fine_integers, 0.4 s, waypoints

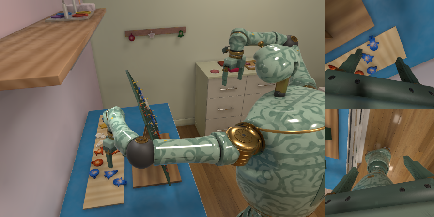R 399 -153 400, 1 2 -100, -4 -100 -2, 110. L 509 480 175, -3 10 -99, -32 94 10, 81. Base. Camera -238 787 862, 69 -53 -49, -63 -78 -4
39866,-15321,40011,-31177,624,-140,11000,50854,48042,17471,5146,-30805,-1606,8076,0,0,0

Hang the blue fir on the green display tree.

39868,-15343,40007,-31172,625,-123,11000,59848,48337,5626,4442,-31081,19,8076,6,-4,0
